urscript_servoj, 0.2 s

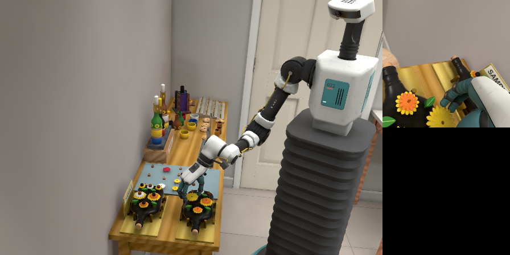R joints 2 20 99 1 -69 32, 454 -383 93, 0 0 -100, 89 -46 0, 48, tips 15 15 124, 24 78 126, 6 78 125, -10 42 56, -22 42 51. Torso joints 426. Base. Camera 1440 233 977, -75 -48 -45, -55 83 4
servoj([0.0362, 0.3507, 1.7356, 0.0240, -1.2009, 0.5629])
rq_move(127)
set_thumb([0.015, 0.015, 0.124])
set_index([0.024, 0.078, 0.126])
set_middle([0.006, 0.078, 0.125])
set_ring([-0.010, 0.042, 0.056])
set_little([-0.022, 0.042, 0.051])
set_torso([0.426])
set_base([0.000, 0.000, 0.0000])

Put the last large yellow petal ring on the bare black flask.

servoj([0.0315, 0.3529, 1.7346, 0.0251, -1.1952, 0.5650])
rq_move(166)
set_thumb([0.016, 0.023, 0.123])
set_index([0.024, 0.073, 0.125])
set_middle([0.006, 0.074, 0.124])
set_ring([-0.011, 0.042, 0.057])
set_base([0.000, 0.000, -0.0001])
